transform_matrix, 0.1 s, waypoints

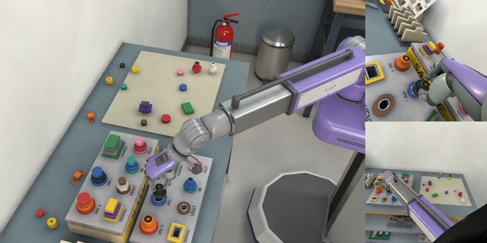R 540 606 91, -1 1 -100, 81 59 0, 3, tips 15 30 121, 15 64 123, 7 32 71, -8 28 65, -17 31 57. Base. Camera 230 1204 1086, 25 -64 -72, -93 -38 1
matrix: -0.590 0.807 -0.006 0.540 0.807 0.590 0.005 0.606 0.008 -0.002 -1.000 0.091; gripper: 0.003; thumb: 0.015 0.030 0.121; index: 0.015 0.064 0.123; middle: 0.007 0.032 0.071; ring: -0.008 0.028 0.065; little: -0.017 0.031 0.057
base: 0.000 0.000 0.000

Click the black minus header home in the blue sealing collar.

matrix: -0.582 0.813 -0.002 0.540 0.813 0.582 0.007 0.607 0.007 0.003 -1.000 0.091; gripper: 0.000; thumb: 0.016 0.044 0.117; index: 0.017 0.050 0.119; little: -0.016 0.031 0.057
